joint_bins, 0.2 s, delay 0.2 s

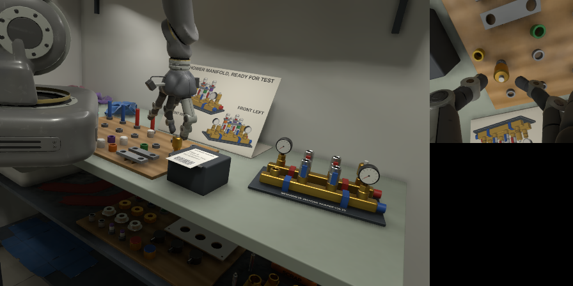R joints -13 21 31 128 -33 37 -55, 387 276 93, 7 3 -100, -30 96 1, 45, tips 0 -35 175, 30 123 158, 0 34 178, -30 124 157. Torso joints 756. Camera 172 -561 330, 36 88 -30, 93 -34 12

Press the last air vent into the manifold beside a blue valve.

125 132 125 128 125 124 133 57 128 132 128 128 127 128 128 124 128 128 128 128 128
